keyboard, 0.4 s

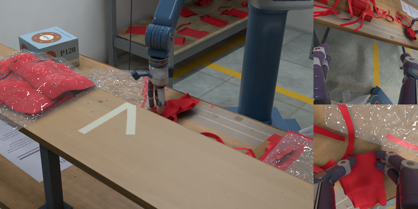R 17 817 1422, -1 100 1, -25 -1 97, 34, tips 0 -26 146, 12 25 147, -12 25 146. L 593 686 1423, -66 57 -49, -73 -33 60, 126, tips 0 75 145, 12 -74 147, -12 -74 147. Camera 1598, 1 49 87, 100 -2 0

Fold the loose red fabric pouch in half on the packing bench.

R> f4 middle 0 1 1
